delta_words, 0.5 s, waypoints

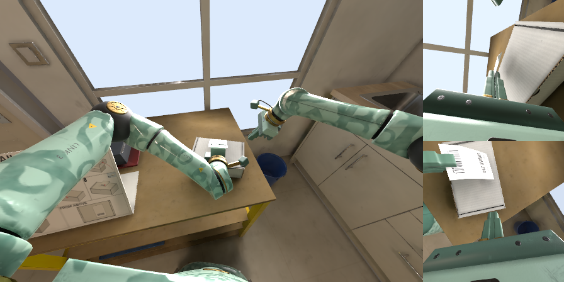R 168 422 424, -38 91 19, 16 -13 98, 0. L 27 432 381, 6 36 93, -2 93 -36, 0. Base. Camera 1385, 0 73 69, 100 0 0

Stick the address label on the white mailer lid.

R left 28 down 15 away 8 tipaway 0 L right 14 down 48 near 15 tipaway 8 cw 5 close 1 B500500500
